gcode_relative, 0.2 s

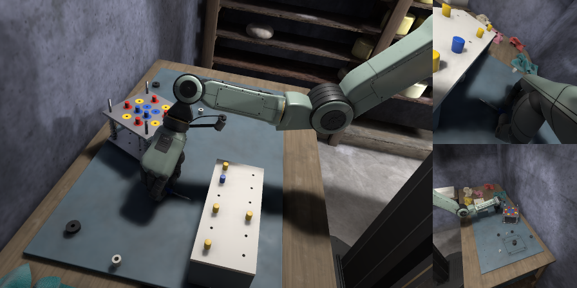R 688 201 903, 0 0 -100, 27 96 0, 11, tips 22 35 129, 23 78 131, 8 52 89, -13 49 80. Base. Camera 547 664 1493, 5 -75 -66, -98 -17 12

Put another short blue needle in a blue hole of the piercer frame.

G91 G1 X0.2 Y0.0 Z20.2 A0.0 B0.0 C0.0 S10.8
